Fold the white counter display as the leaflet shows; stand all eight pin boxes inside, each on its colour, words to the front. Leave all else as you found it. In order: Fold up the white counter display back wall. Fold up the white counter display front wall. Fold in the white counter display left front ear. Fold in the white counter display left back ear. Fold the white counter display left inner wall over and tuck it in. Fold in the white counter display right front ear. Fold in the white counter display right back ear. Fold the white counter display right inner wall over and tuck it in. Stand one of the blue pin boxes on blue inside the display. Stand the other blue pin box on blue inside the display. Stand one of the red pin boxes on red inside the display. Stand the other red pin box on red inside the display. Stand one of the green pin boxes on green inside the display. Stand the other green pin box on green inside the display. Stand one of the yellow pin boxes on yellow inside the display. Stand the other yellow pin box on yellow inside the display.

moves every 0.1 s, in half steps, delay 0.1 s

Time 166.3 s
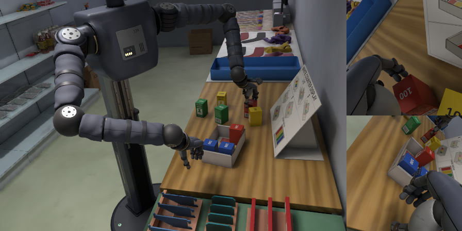C530 R497673472509600501545495589039t515519624i521574625m504574625r488574622l479538554e411601441 L581684596500600500436500424067t515494625i524413625m506413625r490460566l479461560e556575627

L500502500t500496500i500505500m500505500
Li500505500m500505500
Lt500496500i500505500m500505500
Lt500496500i500505500m500505500
L498500499t500499500i500501500m500501500
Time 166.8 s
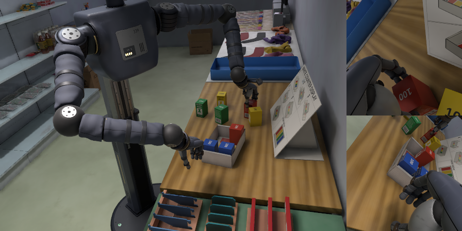C530 R497673472509600501545495589039t515519624i521574625m504574625r488574622l479538554e411601441 L581685596500600500436500424053t515490625i524422626m506421626r490460566l479461560e557575627

Lt500494499i499502499m500502499r500500499l500500499
L500496500t501489499i499504500m500504499r500500497l500500497
L500482500t501488499i499505500m500505499l501500497
L500462500t500488499i500507500m500507499r500500497
L500424500t500488499r500500497l501499497
L496390498500496500500
